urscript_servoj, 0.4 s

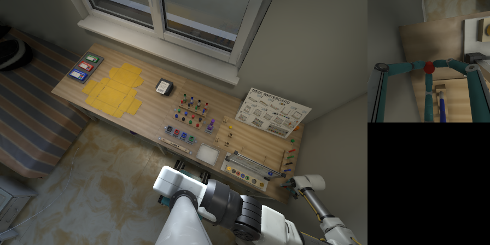R joints -26 87 -18 105 66 -53 -25, 309 -608 72, -2 -9 -100, 63 78 -9, 19, tips 0 -15 198, 14 8 199, -14 9 199. Torso joints 500. Base. Camera 23 10 1253, 33 16 -93, 42 -91 -1
servoj([-0.4542, 1.5133, -0.3150, 1.8405, 1.1496, -0.9165, -0.4425])
rq_move(227)
set_thumb([0.000, -0.015, 0.198])
set_index([0.014, 0.008, 0.199])
set_middle([-0.014, 0.009, 0.199])
set_torso([0.500])
set_base([0.000, 0.000, 0.0000])

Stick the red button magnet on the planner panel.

servoj([-0.3440, 1.8838, -0.8387, 2.0749, 0.8039, -0.4200, -0.1434])
rq_move(249)
set_thumb([0.000, 0.000, 0.193])
set_index([-0.006, -0.004, 0.190])
set_middle([0.005, -0.002, 0.191])
set_torso([0.499])
set_base([0.000, 0.000, 0.0001])
